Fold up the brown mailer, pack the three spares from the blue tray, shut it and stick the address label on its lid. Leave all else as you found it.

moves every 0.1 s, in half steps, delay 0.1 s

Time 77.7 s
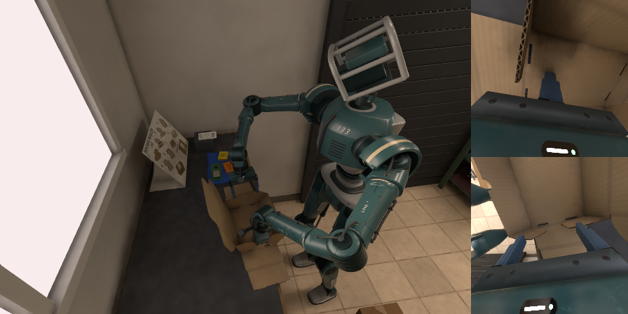C540 R497715441511598484403507477094e510643519 L503733394482597517480479596000e560653333

R495518495500500500489 L510458494504500501500e516472479
R495518495500500502500 L517416492508500502500
R498518493500498502489 L522392487510502502500
R496520491501500502500 L533404467514502501500
R496520491501500504490 L543432445521502499500
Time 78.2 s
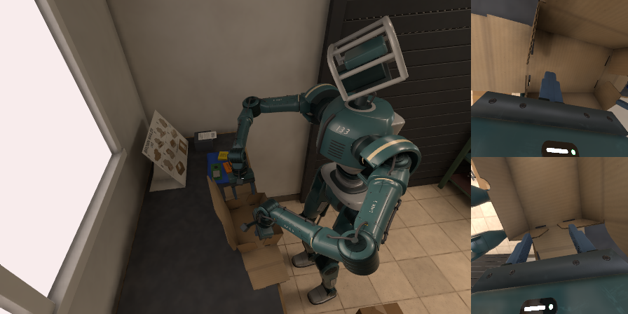C540 R495716439511598484403507476069e509644517 L507718392481596521480475595000e565645327

R496520491500500506500 L553470421525502498500
R497520489499500506490 L558498407527502499500
R497522487498500508500 L560514402530502497500
R497520487498500510490 L558520401530502497500
R500522494 L553536406529502499500
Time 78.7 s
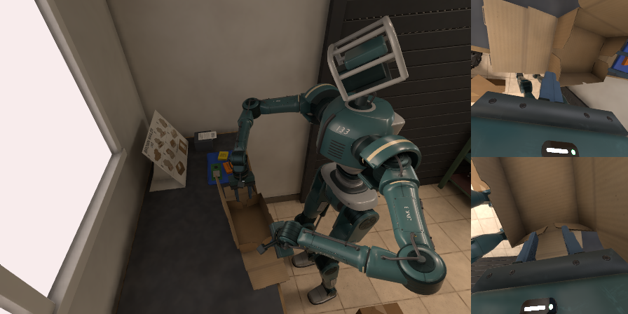C540 R494718435505598483403501476048e509644515 L521710372482589542482455587000e594642314

R499518498501500502500 L547554411529502501500
L539572419527502501500
L531582427523502500500e495522503
R499514504 L525576442519502499500e478528505
L517558457515502500500e482524506
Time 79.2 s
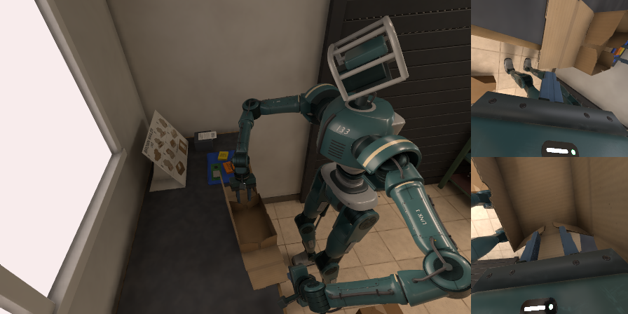C540 R494719434502598482403498476039e509645514 L533727347483574565483433572000e605647313

L510534478
L502512492502500500500
L498502500
hold
hold
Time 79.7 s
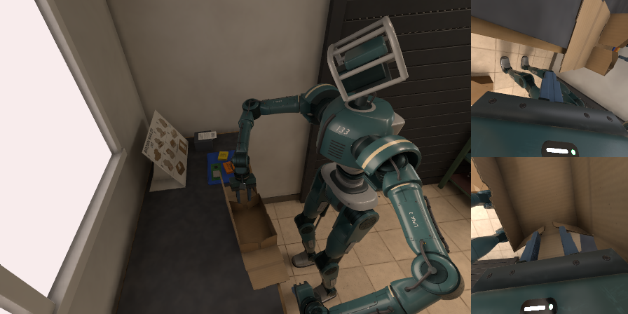C540 R494719434502598482403498476039e509645514 L535733343483571569483429569000e603649314

hold
hold
L500496502
hold
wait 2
R499516504 L490526514
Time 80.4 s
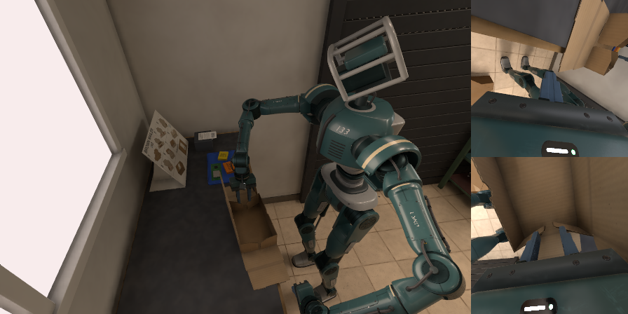C540 R494719434502598482403498476039e509645514 L535732343483571568483430569000e604648313

R499518504 L481550528
R499520504 L479542544
R499520506 L481514551
R499520506 L489482536
L493458519
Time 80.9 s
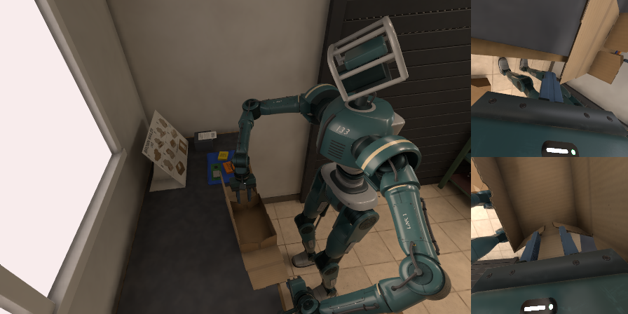C540 R494719434502598482403497476039e509645514 L532739351483571569483429569000e598653315

L494436517
L489424526500500500540
L476424531
L462434536502500499540e486482499
L449454547502500499540e462488503
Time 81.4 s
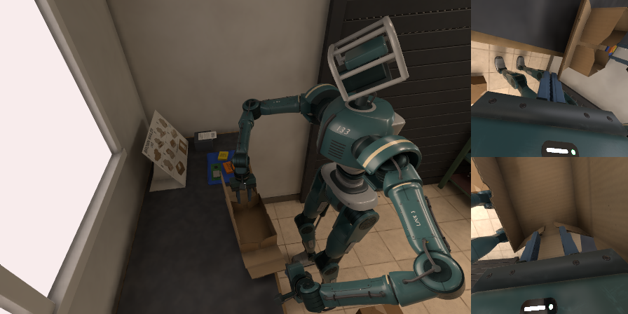C540 R495719434502598482403498476039e509645514 L529722358483571568483430569012e602646313

L444472558500500500540e453500507
L449486572500500500540
L459494574500500500532
L470498571
L479504561
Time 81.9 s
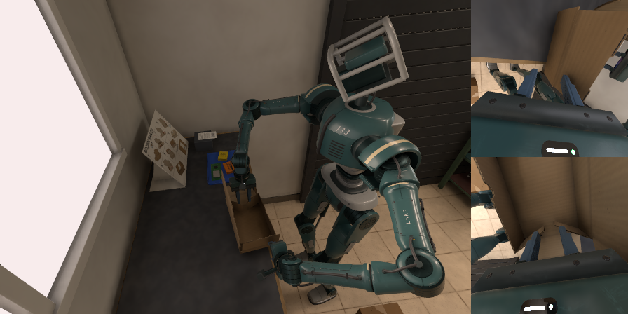C540 R494720434502598482403498476039e509645514 L517716375484571568483430569057e590647316

L485514550
L488526538500500500492
L490530531492500498500
L492532525479500495500
L493528519469500490500e449472516
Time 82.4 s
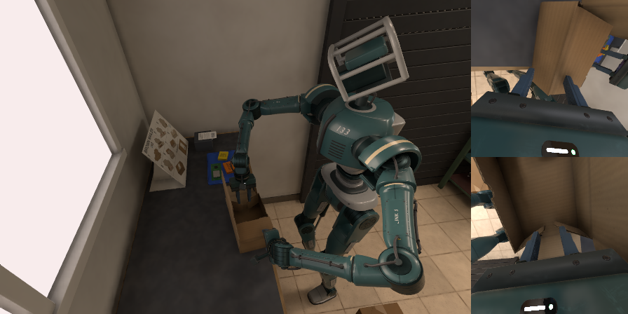C540 R494720434502598482403498476039e509645514 L514720385484574566482432572058e582648318

L496524517462500488488e441464520
L498528516458500487500
L498526510455500489491
L499526504455500489500
L498526501457500489490
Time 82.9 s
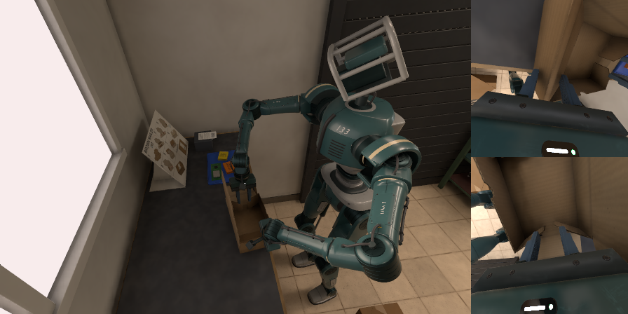C540 R494719434502598482403498476039e509645514 L513724389491592537478462590041e567640325

L498528500460500488500
L498528501462500488500
L500528500467500492500
L500524498475500494468e462496538
L501516494486500497500
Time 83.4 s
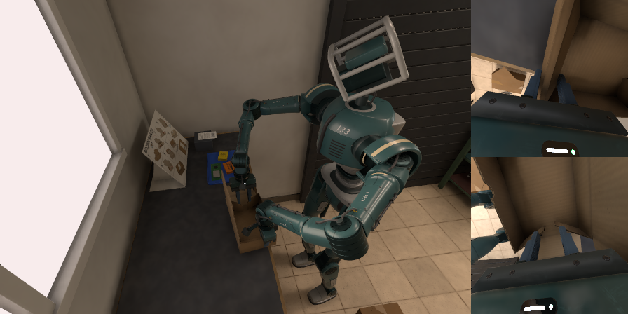C540 R494720434502598482403498476039e509645514 L513728388499600503476497597029e553637336

L500510498
L500508502
L499506506502500499500
L500506502
L500504500
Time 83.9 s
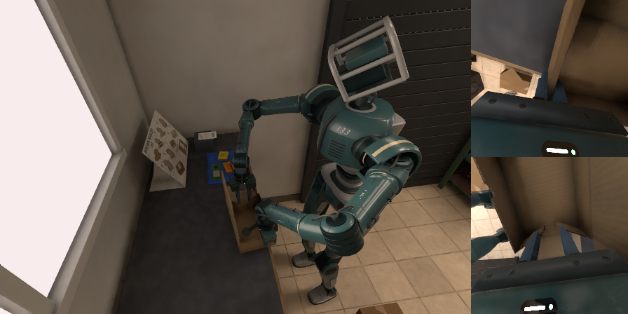C540 R494719434502598482403498476039e509645514 L514729386500600500476500597009e554636336

hold
L500504500
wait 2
L500514500
L500522500
L500532500
L500540498
L500542498
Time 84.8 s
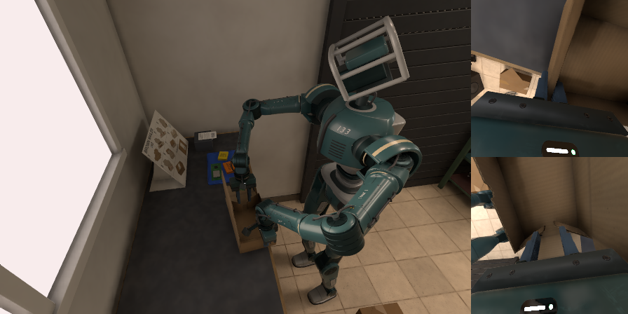C540 R494719434502598482403497476039e509645514 L514729386500600500476500597009e554637336

hold
hold
L500546498
L500552498
hold
hold
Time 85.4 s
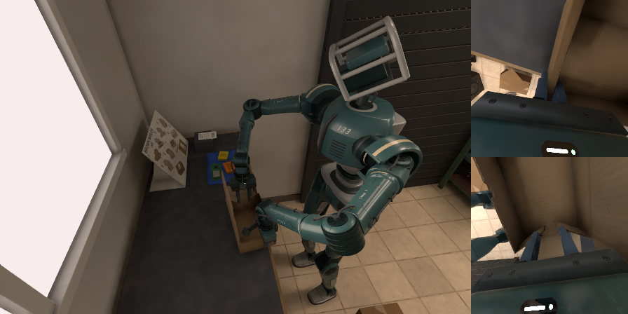C540 R494719434501598482403497476039e509645514 L514729386499600500476500597009e554637336

L500524498
L499502498500500498510
L488498497498500508505e500492500
L475498492493500521500e500488500
L462502488489500534500e502494499
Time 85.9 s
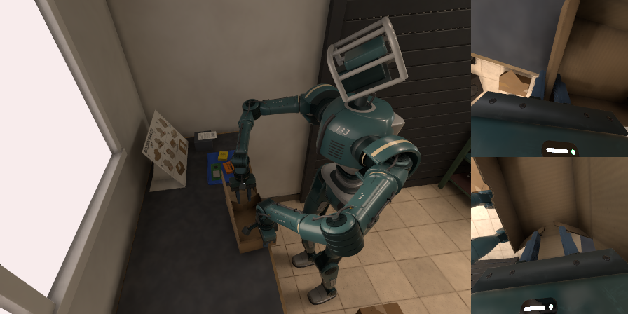C540 R494719434502598482403498476039e509645514 L512729386492600498477500597014e554636335

L452502488490500541500e503498497
Re500510498 L448502487491502545500e505508495
L449500489489502545500
L457498489490502539500
L467500494492502531500
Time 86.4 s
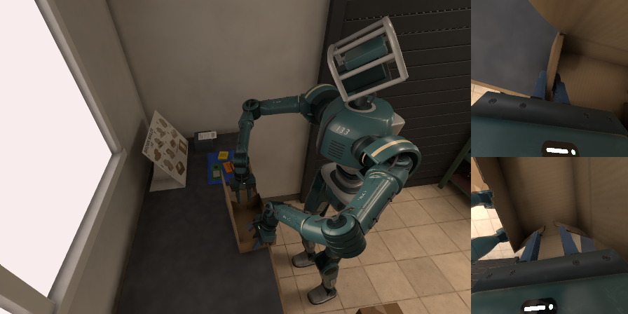C540 R494719434502598482403498476039e509645514 L501728383458590490477500597014e555637335

L478500497496502517500
hold
L496502499500500502500
L496502499
hold
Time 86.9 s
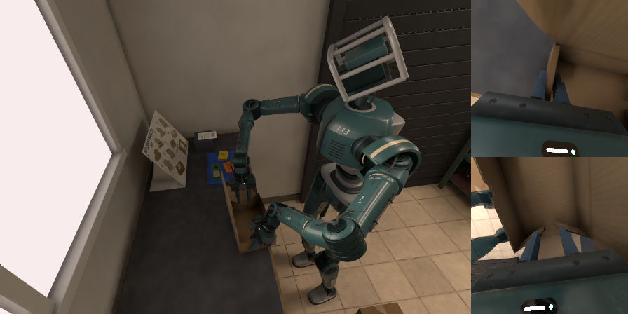C540 R494719434502598482403498476039e509645514 L497728383448585489478500598014e556641334

L498502500500500500497
hold
L498502501500500498497
hold
L497504503
